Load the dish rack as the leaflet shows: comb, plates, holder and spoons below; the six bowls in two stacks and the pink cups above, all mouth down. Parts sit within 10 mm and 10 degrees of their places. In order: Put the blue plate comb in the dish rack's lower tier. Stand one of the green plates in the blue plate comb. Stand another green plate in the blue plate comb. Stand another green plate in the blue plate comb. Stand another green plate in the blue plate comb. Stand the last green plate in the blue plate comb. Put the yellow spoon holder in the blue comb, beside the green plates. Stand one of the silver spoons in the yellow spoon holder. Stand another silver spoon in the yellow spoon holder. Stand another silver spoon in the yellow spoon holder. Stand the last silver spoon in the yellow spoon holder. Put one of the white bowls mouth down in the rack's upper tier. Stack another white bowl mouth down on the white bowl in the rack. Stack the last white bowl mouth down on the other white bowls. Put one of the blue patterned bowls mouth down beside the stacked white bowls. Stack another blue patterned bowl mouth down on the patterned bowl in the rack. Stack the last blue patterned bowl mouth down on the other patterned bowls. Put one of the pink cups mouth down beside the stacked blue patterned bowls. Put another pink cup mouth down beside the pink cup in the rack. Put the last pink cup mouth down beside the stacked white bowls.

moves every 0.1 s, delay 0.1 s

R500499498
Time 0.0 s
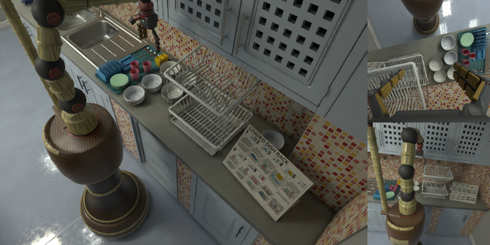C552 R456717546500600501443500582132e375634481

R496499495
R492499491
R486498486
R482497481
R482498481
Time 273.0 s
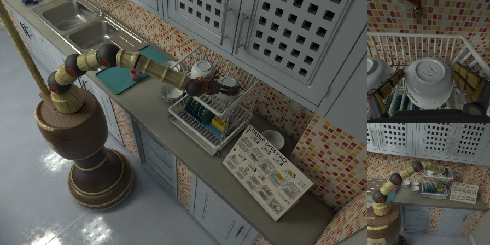C552 R559755519569544557567491426132e411701505

hold
hold
R498497500
R498491500
R498483500
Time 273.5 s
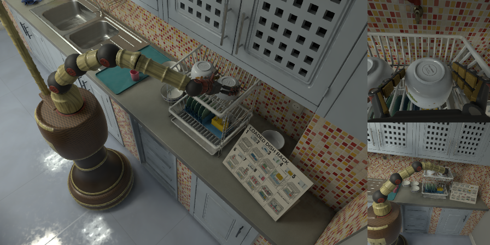C552 R559754518569544557567491426128e411701505

R498478500
R498480500
R498487500
hold
hold
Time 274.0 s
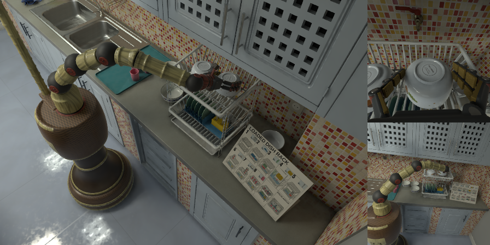C552 R559747518569544557567491426128e410699505

hold
hold
R493491505
R488486510
R481481517500498499500
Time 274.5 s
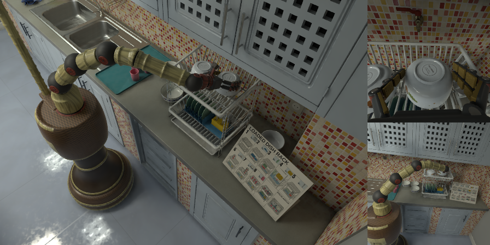C552 R558746519569544558567491426128e410698505

R476479522500495500500
R472480526500491500500
R471483528500488500500
R471489528500488500500
R471492528500489501500
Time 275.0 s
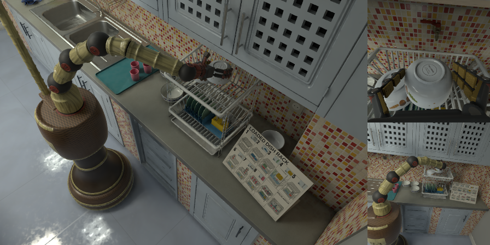C552 R545737532562543566576490436128e402689510

R470495528500490501500
R470496528500491500500
R471498527500492500500
R473500525500492500500
R481508517
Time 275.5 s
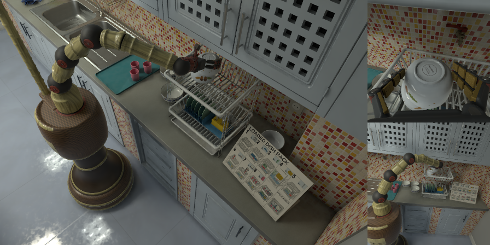C552 R530736547551544574585490448128e396682514

R490517509500497500500
R496523503
R498523500501499501500
R498518500
R497512500500500500510
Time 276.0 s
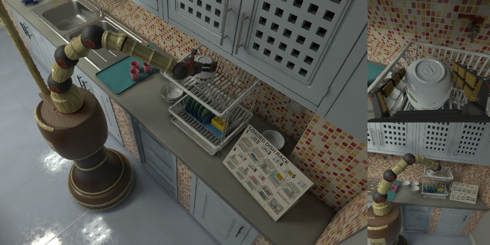C552 R527747550547543577587491452128e396683515

R497505501
R497500500
R498498500
hold
hold
